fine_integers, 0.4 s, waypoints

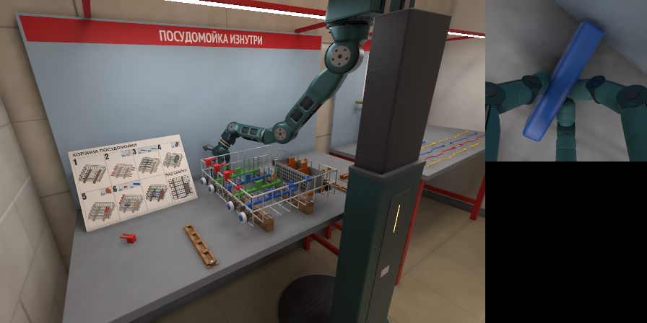R 556 270 36, 24 2 -97, 10 -100 0, 16, tips 0 -25 154, 10 6 149, -11 6 149. Base. Camera -480 731 505, 81 -47 -34, -51 -86 -4
55601,26980,3636,-31051,-1522,-3792,1606,0,-2460,15380,1047,604,14863,-1066,616,14894,0,0,0

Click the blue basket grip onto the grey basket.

54376,16582,15556,-30676,2792,-4834,104,0,242,13979,-539,-330,13717,434,-385,13698,-15,0,2
